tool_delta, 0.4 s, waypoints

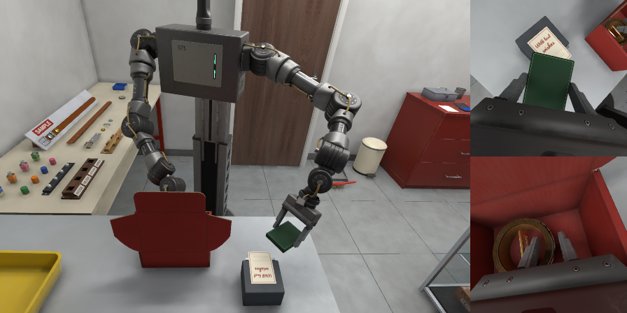R -179 778 597, 3 77 -64, -100 0 -6, 38. L 213 649 562, -39 88 -28, -61 -2 79, 81. Base. Camera 809, 4 54 84, 100 -7 0

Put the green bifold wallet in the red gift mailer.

R543515427509504494500 L547624515505501464494 B500500500
